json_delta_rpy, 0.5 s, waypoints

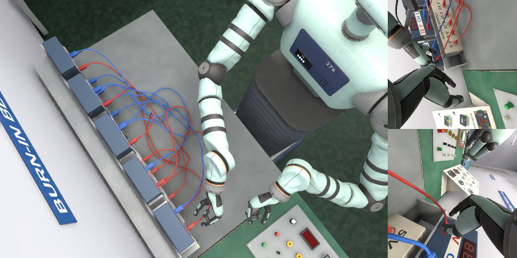R 604 160 165, 81 2 -59, -2 100 0, 13, tips 12 22 104, 13 58 106, 6 36 60. L 464 271 151, 45 65 -62, -82 57 0, 13, tips 13 -21 105, 13 -58 105, 5 -37 63. Base. Camera 606 111 1094, -16 -20 -97, -82 58 1

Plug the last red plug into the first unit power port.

{"right": {"position": {"x": -83.0, "y": -33.5, "z": 34.3}, "rotation": {"roll": -2.8, "pitch": 7.9, "yaw": -3.2}, "grip": 0.22, "thumb": {"thumb_x": 0.9, "thumb_y": -4.3, "thumb_z": 0.0}, "index": {"index_x": 0.1, "index_y": 2.1, "index_z": -0.2}, "middle": {"middle_x": -1.0, "middle_y": -0.1, "middle_z": 2.6}}, "left": {"position": {"x": 0.1, "y": -0.3, "z": 0.0}, "rotation": {"roll": 0.0, "pitch": 0.1, "yaw": 0.0}, "grip": 0.16, "thumb": {"thumb_x": 0.1, "thumb_y": 0.1, "thumb_z": 0.0}, "index": {"index_x": -0.1, "index_y": 0.2, "index_z": 0.8}, "middle": {"middle_x": 0.0, "middle_y": -0.1, "middle_z": 0.0}}, "base": {"forward": -0.1, "left": 0.0, "turn_left": 0.0}}
